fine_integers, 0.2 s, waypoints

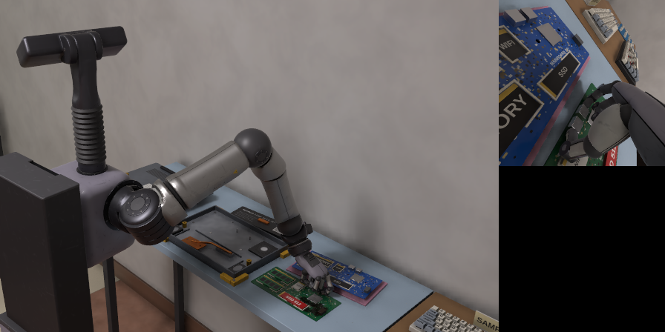R 459 -365 -1, 0 1 -100, -9 -100 -1, 24, tips 13 14 91, 14 64 91, 6 38 53, -8 36 47. Base. Camera -699 -1060 991, 70 57 -43, 64 -77 3
45921,-36496,-58,-31332,1334,31,2395,1350,1402,9053,1391,6358,9107,560,3758,5307,-813,3566,4700,0,0,0

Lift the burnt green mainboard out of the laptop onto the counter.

45910,-36465,-161,-31323,1334,25,3110,1050,902,9053,1282,6880,9129,560,3758,5807,-813,3466,5100,-1,4,0
